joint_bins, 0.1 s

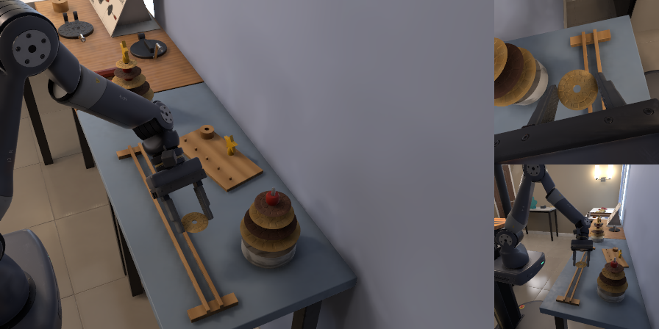R joints -19 36 99 -50 65 -50, 469 -23 979, 11 -70 -71, -99 -16 -1, 56. Torso joints 527. Base. Camera 240 -704 1745, 35 68 -65, 90 -43 3

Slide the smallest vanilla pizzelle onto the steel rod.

131 123 121 127 127 110 125 128 128 128 128
